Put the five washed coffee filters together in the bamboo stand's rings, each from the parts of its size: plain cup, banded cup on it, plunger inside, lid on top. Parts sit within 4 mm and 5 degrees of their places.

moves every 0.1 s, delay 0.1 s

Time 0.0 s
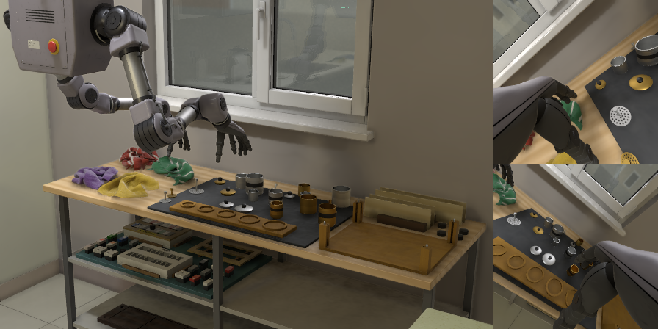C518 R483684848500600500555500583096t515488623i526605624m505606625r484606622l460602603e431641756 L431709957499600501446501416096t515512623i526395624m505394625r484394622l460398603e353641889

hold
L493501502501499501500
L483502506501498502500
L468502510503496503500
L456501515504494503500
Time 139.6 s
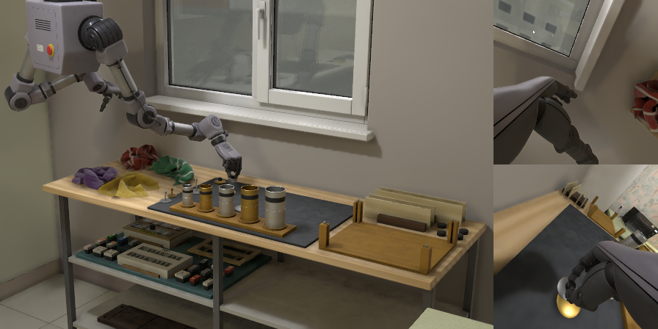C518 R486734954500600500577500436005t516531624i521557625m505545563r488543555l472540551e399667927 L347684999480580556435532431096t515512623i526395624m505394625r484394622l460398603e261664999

R491484488500492500500
R484484479500487500500
R479486472500484500500
R475488466500482500500
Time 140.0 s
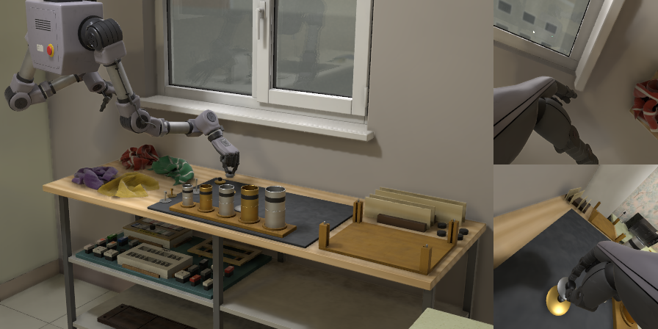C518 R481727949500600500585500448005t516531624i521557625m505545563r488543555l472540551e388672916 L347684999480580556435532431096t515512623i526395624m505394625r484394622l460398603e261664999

R473490465500481500500
R472491464500480500500t502513496
R472492463500479500500
R472492462500479500500
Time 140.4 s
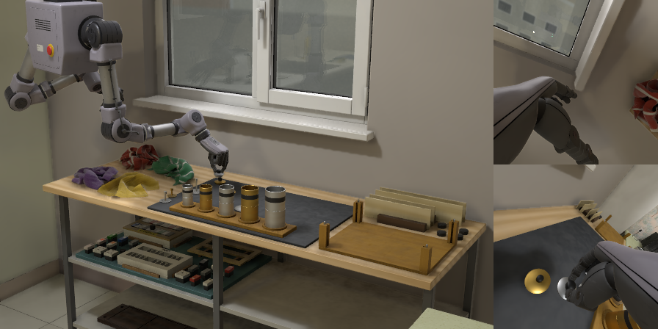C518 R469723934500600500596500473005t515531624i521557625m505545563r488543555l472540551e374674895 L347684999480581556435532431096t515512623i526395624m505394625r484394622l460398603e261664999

R472492463500480500500
R472492463500480501500
R473493463500481501500
R473493463500481500500
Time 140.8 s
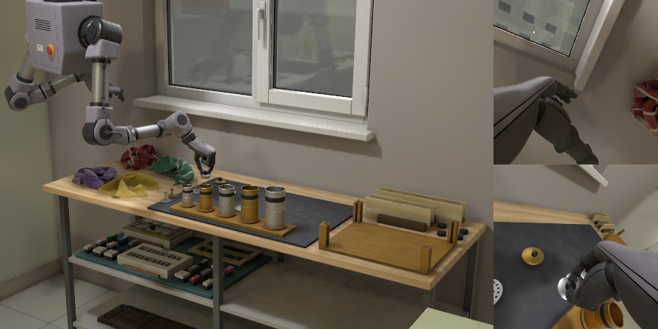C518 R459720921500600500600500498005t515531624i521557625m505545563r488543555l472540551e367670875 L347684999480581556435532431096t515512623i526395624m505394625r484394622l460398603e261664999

R474494466500482500500
R477497470500483500500
R481500475501486501500
R487503483501490501500
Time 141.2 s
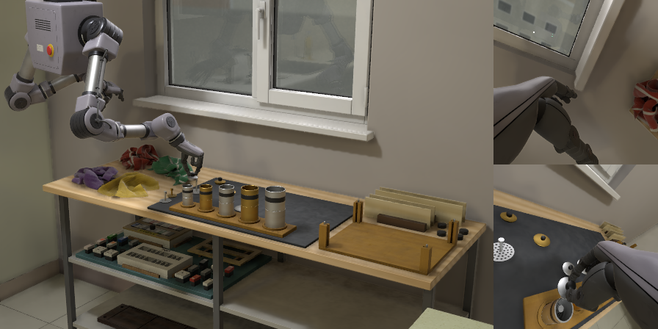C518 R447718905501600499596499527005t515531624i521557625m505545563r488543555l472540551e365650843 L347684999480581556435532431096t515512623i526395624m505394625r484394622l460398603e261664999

R492505490500493500500
R497505496500497500500
R499502499
hold
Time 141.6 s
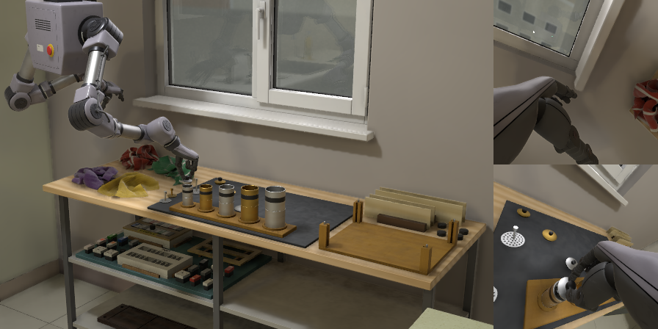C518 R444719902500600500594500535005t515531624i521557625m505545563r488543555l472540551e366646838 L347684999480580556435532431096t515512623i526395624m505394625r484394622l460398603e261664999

hold
R501504501
R502507502
R501509501
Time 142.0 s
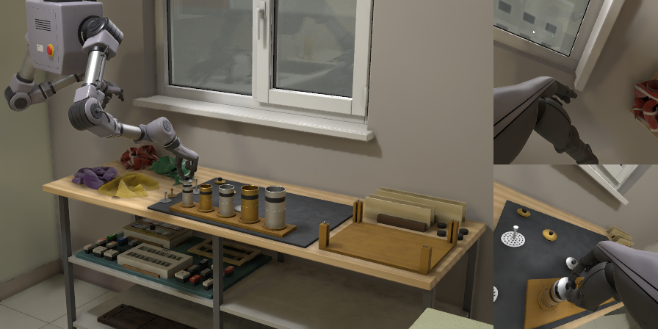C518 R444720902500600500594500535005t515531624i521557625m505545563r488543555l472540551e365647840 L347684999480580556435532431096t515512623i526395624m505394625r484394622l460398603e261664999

R500508500
R500508500
R500507500
hold
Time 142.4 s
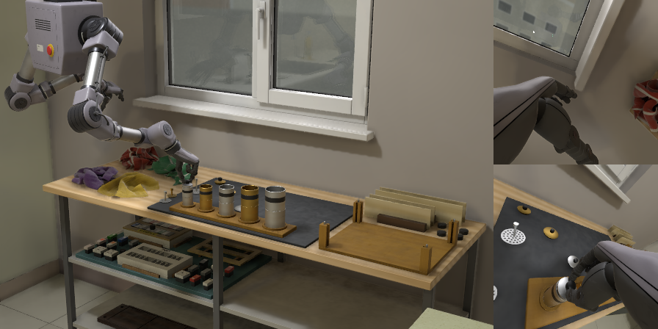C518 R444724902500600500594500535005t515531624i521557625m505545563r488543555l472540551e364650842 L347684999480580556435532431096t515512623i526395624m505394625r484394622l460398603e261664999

hold
hold
hold
Rt502507498i500493497
Rt500501500i500499500
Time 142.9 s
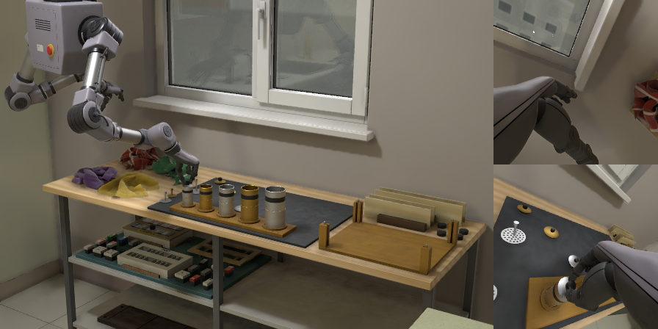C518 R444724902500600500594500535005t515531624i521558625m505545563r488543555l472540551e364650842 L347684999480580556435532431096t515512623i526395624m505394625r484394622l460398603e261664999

Rt500499500i500501500
hold
Rt500499500i500501500
Ri500501500
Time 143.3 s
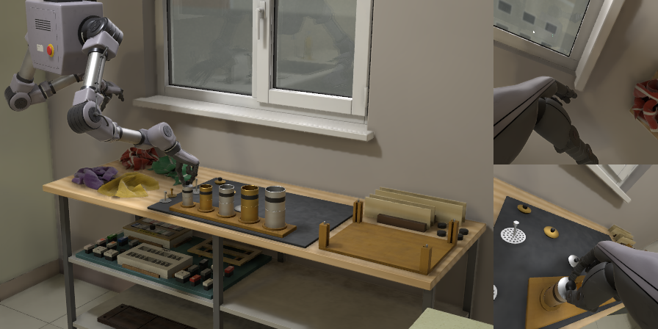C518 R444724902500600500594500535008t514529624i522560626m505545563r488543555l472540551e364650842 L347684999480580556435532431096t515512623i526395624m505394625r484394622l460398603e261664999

Rt500495500i500505500m500500501
Rt501494500i501508500m500499505r500498504l500499504
Rm500500506r500499505l501498505
Rt500499500i500503500m500500506r500499505l501498506
R499498504500498500500t500501500m500500506r500499505l500499505
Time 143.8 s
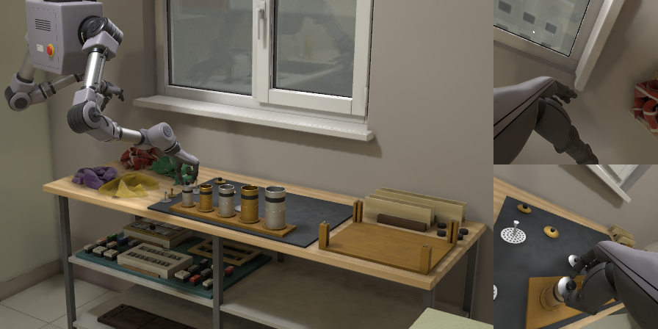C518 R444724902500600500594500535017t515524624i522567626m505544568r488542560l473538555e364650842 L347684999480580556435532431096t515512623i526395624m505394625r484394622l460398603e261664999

R496494510500496500500t500502500m500499505r500499505
R492495517500491500500r500499504
R488499522500485500500
R487504525500481500500r500499501
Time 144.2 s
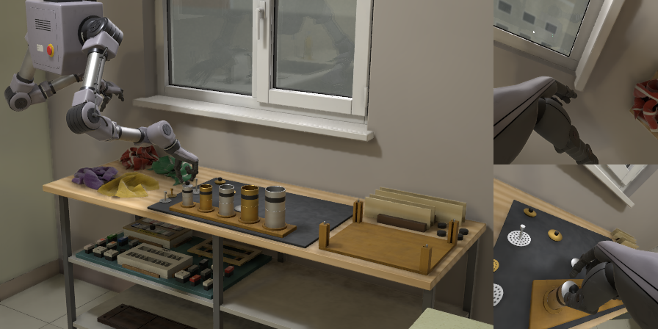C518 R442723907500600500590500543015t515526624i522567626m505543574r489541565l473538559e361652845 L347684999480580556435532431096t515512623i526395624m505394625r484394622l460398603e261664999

R487505526500480500500
R487506527501479500500
R487507526500480500500
R487507526500480500500
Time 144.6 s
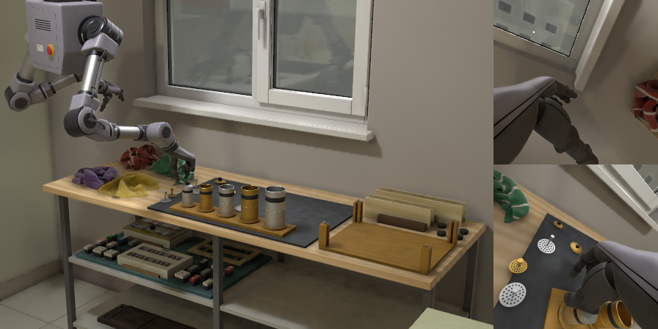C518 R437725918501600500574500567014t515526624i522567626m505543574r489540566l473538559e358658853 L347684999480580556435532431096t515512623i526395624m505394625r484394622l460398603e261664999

R487507526500479501500
R487507526500479501500
R487508526500479500500
R487509526500480500500
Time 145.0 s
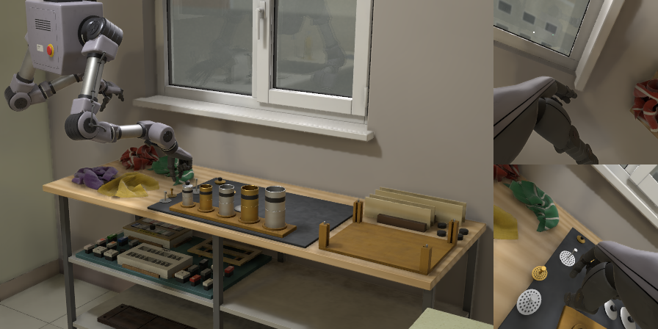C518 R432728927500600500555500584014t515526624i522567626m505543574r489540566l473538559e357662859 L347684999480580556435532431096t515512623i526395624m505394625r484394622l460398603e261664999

R487510525500479500500
R489511523500480501500
R491514519500482501500
R494512513501487500500
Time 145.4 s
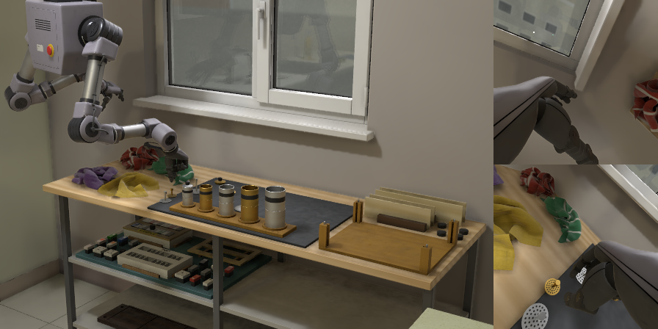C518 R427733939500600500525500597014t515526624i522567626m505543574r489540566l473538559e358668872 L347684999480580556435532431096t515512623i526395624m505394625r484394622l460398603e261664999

R497506505501494500500
hold
hold
R500500500
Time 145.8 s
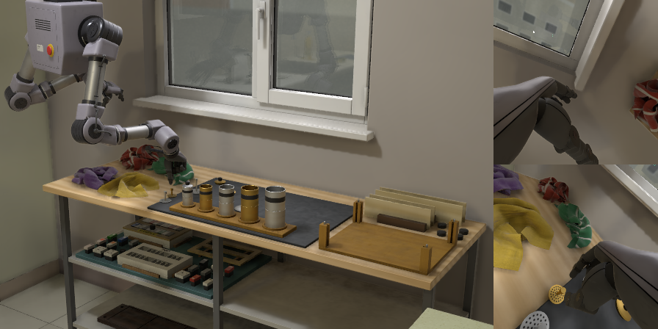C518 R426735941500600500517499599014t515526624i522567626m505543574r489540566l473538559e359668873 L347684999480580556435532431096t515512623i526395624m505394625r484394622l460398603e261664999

R500505500499500500500
R500513499
R500519500
R500519499
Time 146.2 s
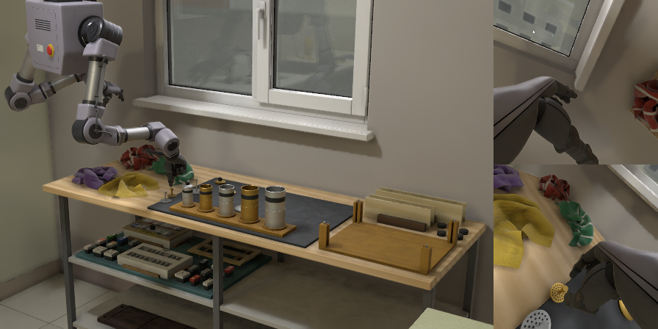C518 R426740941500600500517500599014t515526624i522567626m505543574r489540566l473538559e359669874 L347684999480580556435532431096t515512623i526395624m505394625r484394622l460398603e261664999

R500513500
R500506500
hold
hold
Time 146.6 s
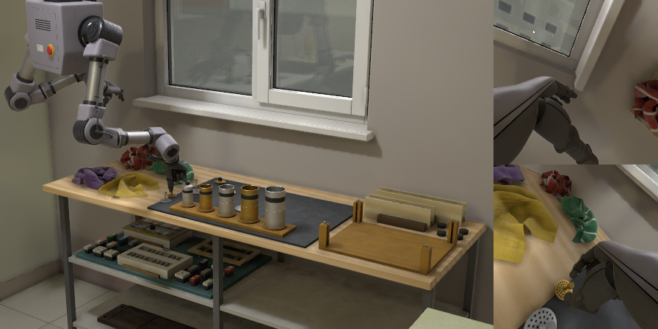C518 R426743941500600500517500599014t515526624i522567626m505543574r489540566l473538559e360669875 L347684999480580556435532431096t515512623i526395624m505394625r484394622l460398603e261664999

Ri500498500
Rt500504500i500495500
Ri500495500
Rt500504500i500494500
Rt500503500i500494500
Rt500503501i500494500
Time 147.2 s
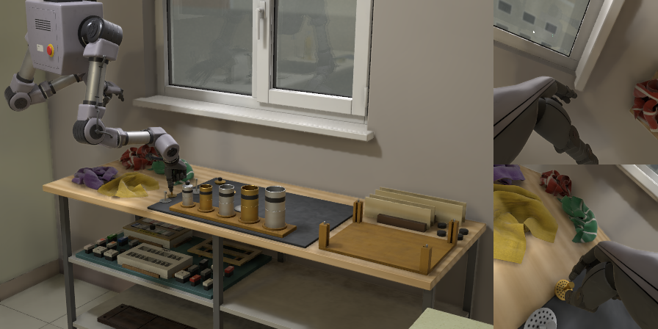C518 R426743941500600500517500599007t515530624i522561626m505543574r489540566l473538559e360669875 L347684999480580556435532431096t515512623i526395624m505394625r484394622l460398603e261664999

Rt500503501i500494500
Rt500504500i500494500
Rt500506500
Rt500505499i500495498
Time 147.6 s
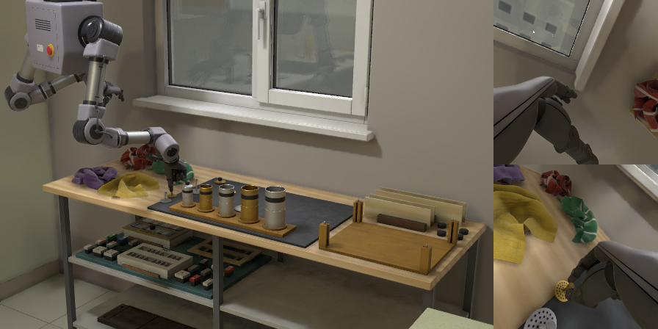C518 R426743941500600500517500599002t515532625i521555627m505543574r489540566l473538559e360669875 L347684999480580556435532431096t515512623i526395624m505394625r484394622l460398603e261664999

Rt500509497i499491496m500500499r500500498l500500499
Rt501513495i499487494m500500497r500500497l500500497
Rt502513496r500500497
R501496500m500500497r500500497l500500498
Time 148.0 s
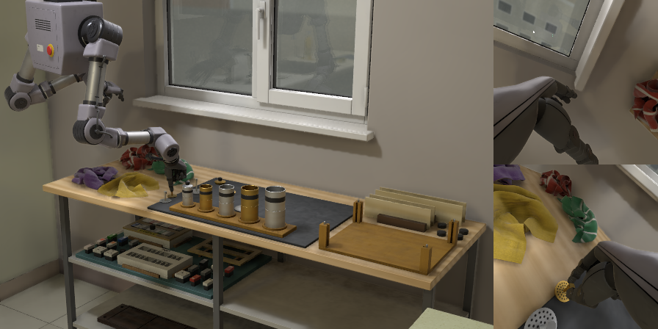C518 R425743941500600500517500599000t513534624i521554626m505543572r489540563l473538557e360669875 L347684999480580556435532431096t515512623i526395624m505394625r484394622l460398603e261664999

R501492500t504512496m500500497r500500497l500500498
R500484500500498500500m500500497r500500497l500500498
R500478499500495501500
R503472497500492500500m500500497r500501497l500501498
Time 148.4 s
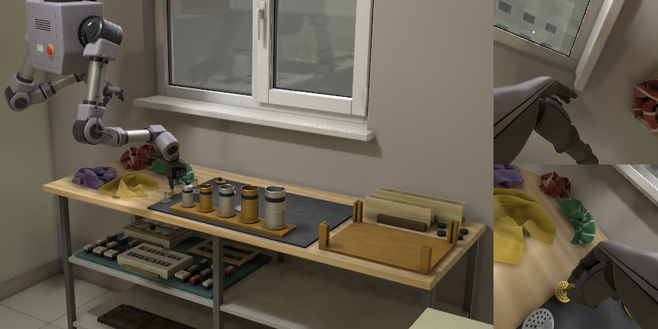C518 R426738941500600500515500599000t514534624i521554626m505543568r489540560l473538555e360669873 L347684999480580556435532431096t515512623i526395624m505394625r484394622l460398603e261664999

R506468493500490500500
R511469485500488500500
R516471478500487501500m500500497r500501498l500501498
R521474472500486501500
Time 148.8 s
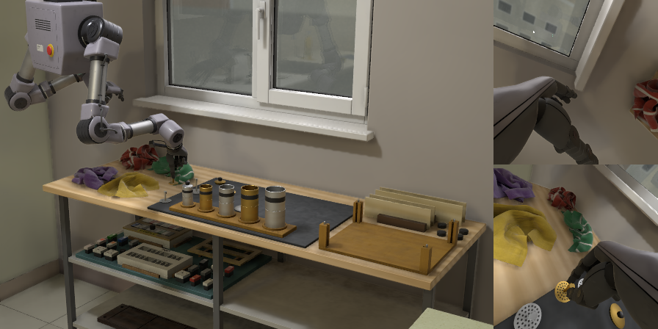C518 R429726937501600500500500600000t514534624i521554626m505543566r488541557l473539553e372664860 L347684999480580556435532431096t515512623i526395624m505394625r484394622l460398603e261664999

R524477469500486501500
R525482467500486500500t504512497m500502499r500501500l500501499
R526483466500486500500
R527484465500486501500
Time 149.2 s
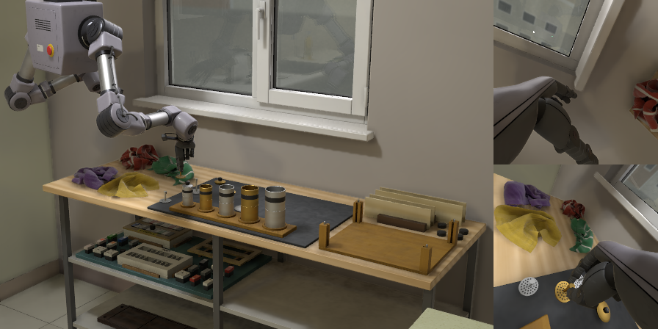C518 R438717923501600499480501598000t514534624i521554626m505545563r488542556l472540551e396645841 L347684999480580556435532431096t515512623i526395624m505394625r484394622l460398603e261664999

R527484466500486501500
R526484466500486500500
R525484466500486500500
R525486467500487501500
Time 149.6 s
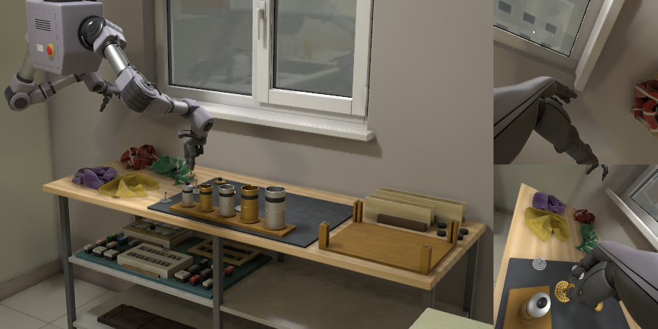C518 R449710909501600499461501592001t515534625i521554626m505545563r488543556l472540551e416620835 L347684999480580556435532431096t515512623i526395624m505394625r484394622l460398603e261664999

R526487468500487501500
R523493471500488501500
R519500475500490500500
R513509481500491500500
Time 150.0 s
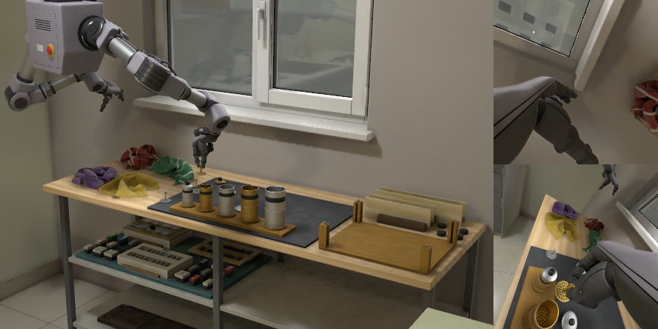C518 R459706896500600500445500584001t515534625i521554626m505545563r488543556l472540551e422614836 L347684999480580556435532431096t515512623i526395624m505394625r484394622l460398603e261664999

R509515486499492500500
R504517493499494500500
R501514498500496500500
R501508499500497500500
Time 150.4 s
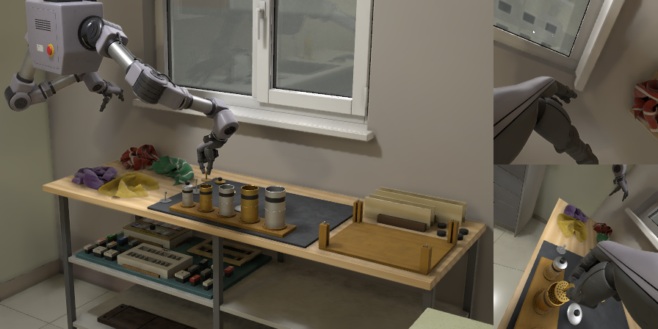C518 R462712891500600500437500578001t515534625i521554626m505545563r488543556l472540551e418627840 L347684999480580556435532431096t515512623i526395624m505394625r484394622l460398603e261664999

hold
R500500500499500500500
hold
hold
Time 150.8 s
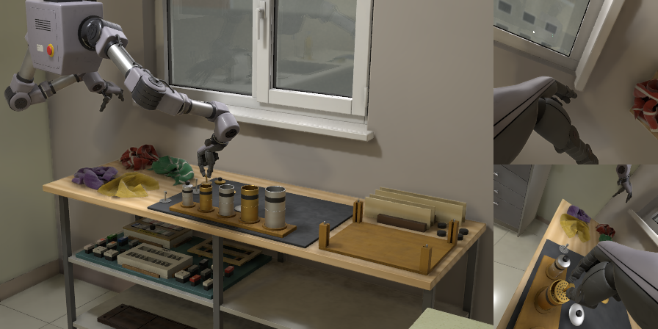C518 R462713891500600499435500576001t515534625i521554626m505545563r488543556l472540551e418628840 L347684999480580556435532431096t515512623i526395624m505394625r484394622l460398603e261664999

R499503501
R498506502
R498511502
R499514501
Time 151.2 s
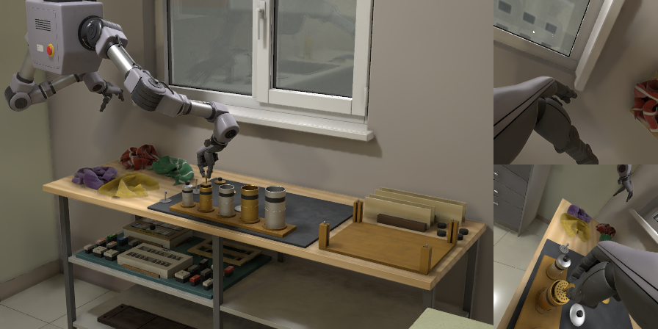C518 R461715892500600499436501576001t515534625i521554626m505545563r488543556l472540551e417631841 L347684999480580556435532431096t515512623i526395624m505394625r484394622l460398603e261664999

R500517501
R500518500
R500515500
R500510500
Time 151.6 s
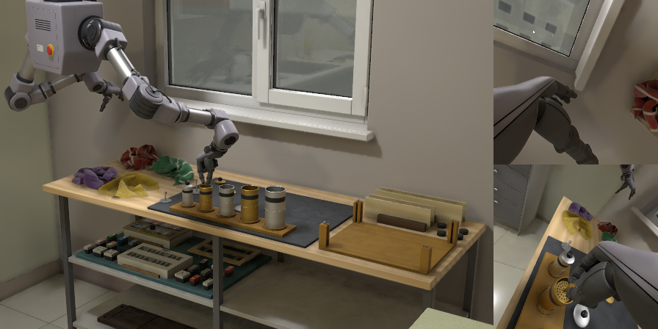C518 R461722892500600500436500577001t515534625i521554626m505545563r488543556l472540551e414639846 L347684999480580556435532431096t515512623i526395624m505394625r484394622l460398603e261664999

R500505500
hold
hold
hold
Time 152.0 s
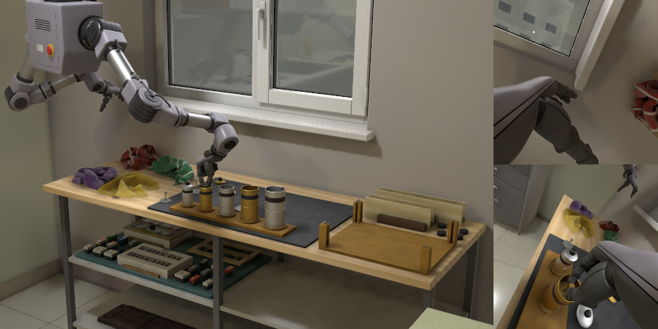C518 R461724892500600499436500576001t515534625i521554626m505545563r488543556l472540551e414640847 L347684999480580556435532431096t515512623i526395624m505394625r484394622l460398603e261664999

hold
Rt503510497i499491496
Rt501503499i500497499
Rt500499500i500501500
hold
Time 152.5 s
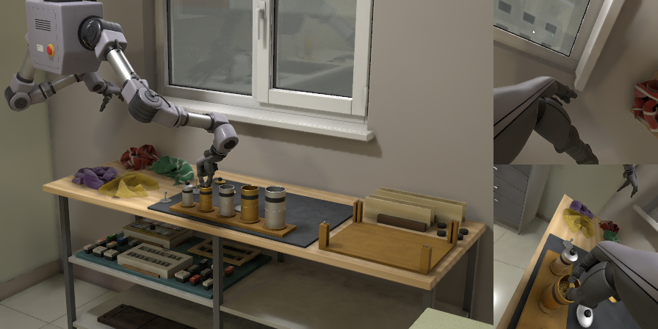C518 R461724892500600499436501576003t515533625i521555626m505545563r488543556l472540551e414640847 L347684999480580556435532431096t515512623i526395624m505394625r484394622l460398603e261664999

Rt500499500
Rt500499500i500501500
Rt500497500i500503500
Rt500497500
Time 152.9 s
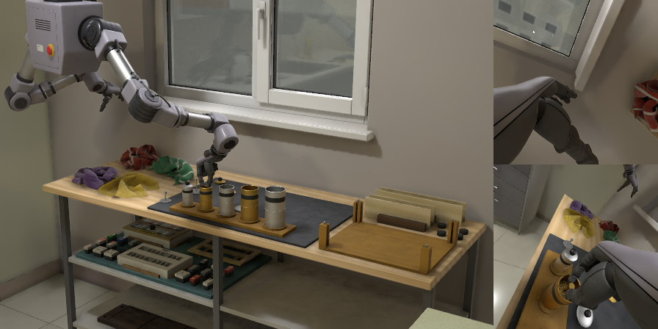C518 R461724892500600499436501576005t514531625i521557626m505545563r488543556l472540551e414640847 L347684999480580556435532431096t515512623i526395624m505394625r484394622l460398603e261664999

Rt500498500
hold
R500499500i500502500
R500489500t500498500
R498478502500501500500i500503500
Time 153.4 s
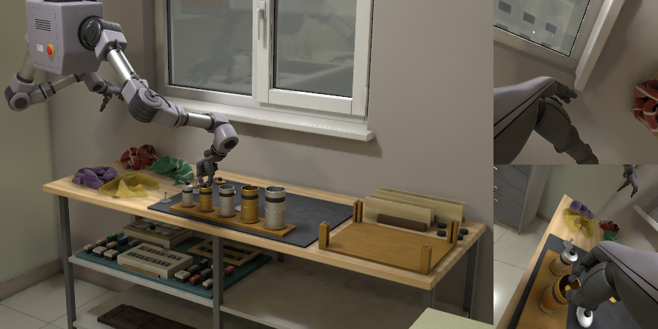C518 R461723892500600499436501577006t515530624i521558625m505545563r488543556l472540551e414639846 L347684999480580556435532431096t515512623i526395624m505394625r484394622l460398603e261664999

R488473509500502500500t500501500i500503500m500499503r500499503l500499502
R475476520501504500500t500502500i500502500m500498507r500499505l500499504
R463489530501504500500t500503500m500498507r500499505l500499504
R457502534501504501500m500500507r500499505l500499505
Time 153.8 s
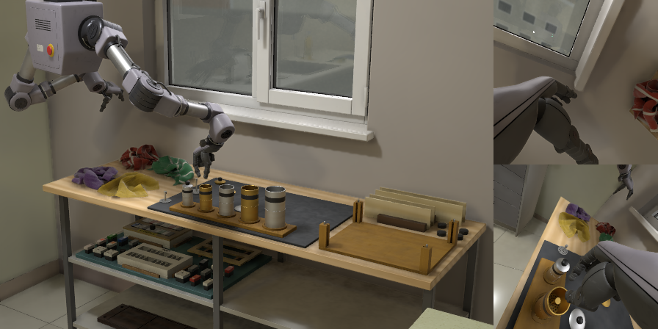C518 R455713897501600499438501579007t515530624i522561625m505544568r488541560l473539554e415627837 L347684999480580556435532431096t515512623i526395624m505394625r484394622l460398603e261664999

R454510537501505501500m500500505r500499505l500499504
R456513536501505500500r500499504l500499504
R456515536501504500500
R457517535500504500500
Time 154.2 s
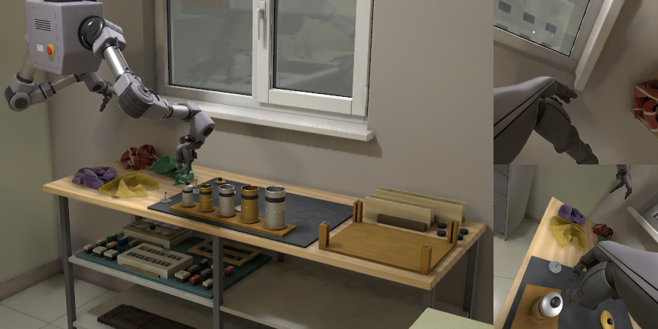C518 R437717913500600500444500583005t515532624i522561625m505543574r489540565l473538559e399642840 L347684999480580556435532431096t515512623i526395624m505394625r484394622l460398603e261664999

R462523531500504500500
R469530526500504500500
R479532517500503500500
R490526508500502500500
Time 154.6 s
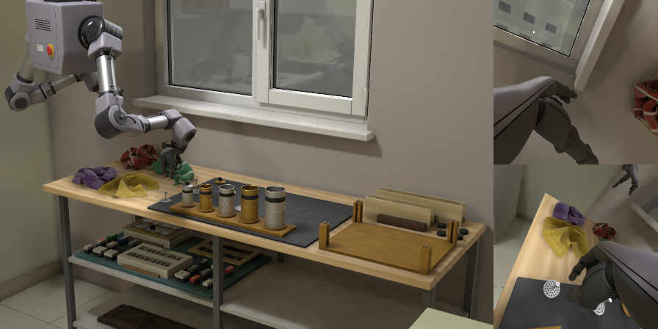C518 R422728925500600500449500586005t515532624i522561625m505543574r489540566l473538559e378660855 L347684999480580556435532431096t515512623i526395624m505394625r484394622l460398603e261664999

R498515502
hold
hold
R500500499
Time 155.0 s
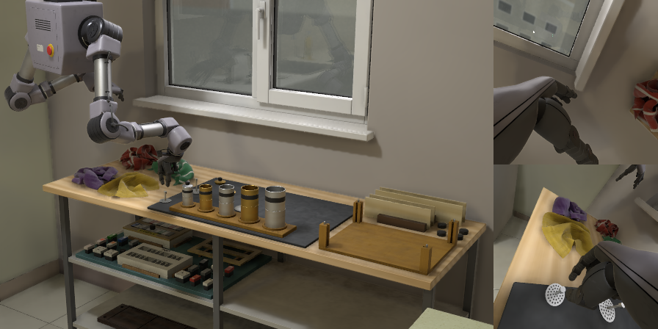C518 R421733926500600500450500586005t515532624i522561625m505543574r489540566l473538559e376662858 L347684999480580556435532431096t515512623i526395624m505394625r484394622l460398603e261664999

hold
hold
R500504500t500496500i500504500
R500508500t500495500i500505500
R499510500
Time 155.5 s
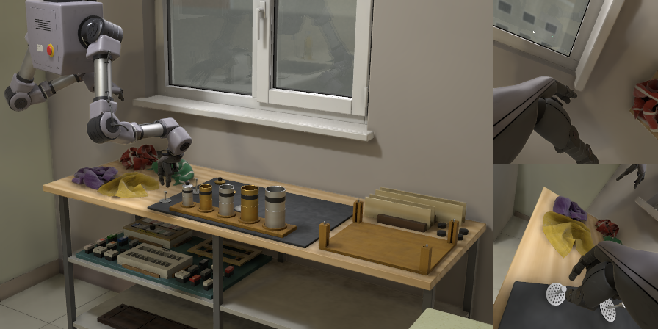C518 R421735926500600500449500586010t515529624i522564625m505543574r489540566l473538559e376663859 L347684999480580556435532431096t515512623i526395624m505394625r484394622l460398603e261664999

R499510500500501500500
R500510500i500501500
R500510500
R501509500
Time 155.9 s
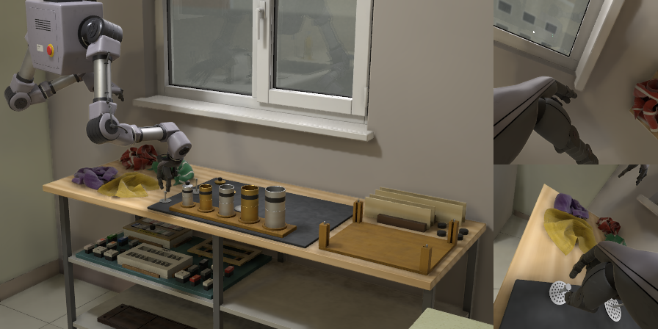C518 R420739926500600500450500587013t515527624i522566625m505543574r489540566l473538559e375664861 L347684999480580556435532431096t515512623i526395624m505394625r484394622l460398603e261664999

R500508500
R500505500
hold
R500501500
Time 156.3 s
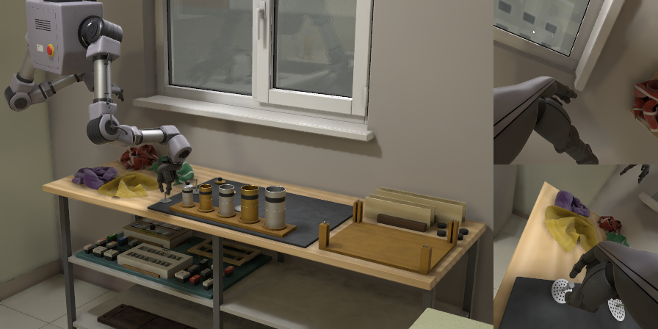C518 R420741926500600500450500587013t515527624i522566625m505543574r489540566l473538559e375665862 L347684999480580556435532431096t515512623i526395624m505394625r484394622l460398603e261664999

hold
Rt500502500i500499500
Rt500505500i499496500
Rt500505500
Rt500505500i499495500
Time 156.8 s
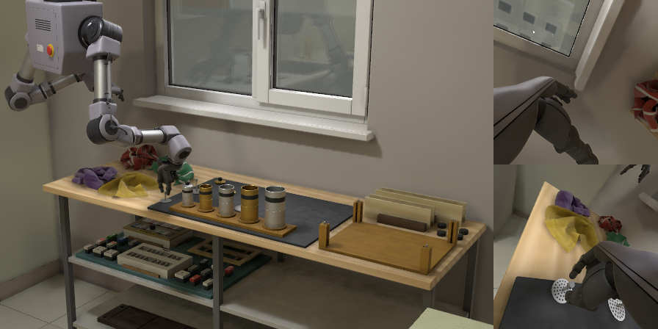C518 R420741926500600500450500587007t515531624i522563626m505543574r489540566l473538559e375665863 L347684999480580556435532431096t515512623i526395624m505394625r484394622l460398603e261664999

Rt500504500i499495500
Rt500504500i499495500
Rt500504500i499495500
Rt500505500i499495500
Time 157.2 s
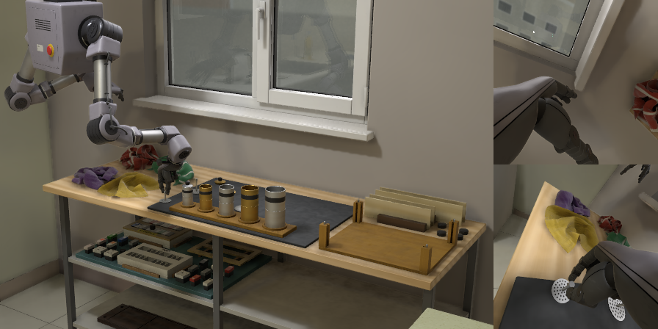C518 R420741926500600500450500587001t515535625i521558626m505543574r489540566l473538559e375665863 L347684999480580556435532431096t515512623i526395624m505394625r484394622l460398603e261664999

Rt501504499i500496499
Rt501508497i499492496m500500498r500500498l500500498
R500499500t502511496i499489495m500500497r500500497
R500496500m500500497r500500497l500500497
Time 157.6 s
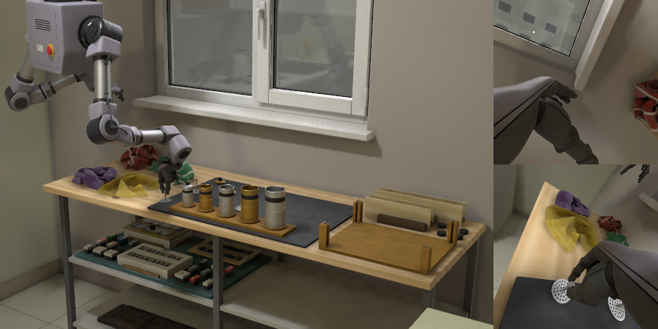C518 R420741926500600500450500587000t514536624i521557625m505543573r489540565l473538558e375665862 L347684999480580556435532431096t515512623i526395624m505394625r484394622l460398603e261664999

R500491500t502512496i499489496m500500497r500500497
R500484500m500500497r500500497l500500498
R500477500m500500497r500500497l500500498
R501470500
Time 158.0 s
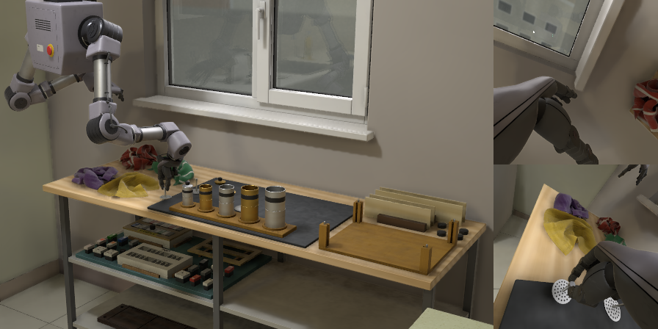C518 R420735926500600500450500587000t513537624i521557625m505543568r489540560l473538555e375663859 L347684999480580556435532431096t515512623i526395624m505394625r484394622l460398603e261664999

R500466500t504510497i499488496m500500497r500501497l500501498
R501465499
R504466497i499488495m500500497r500501498l500501498
R510468493501500500500
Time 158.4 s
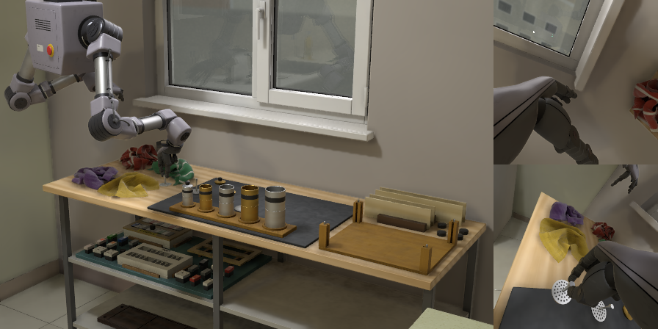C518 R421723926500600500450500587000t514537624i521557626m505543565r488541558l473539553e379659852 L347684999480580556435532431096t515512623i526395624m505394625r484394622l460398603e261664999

R517473488m500501498r500501499l500501498
R524479481
R531482477
R535487473
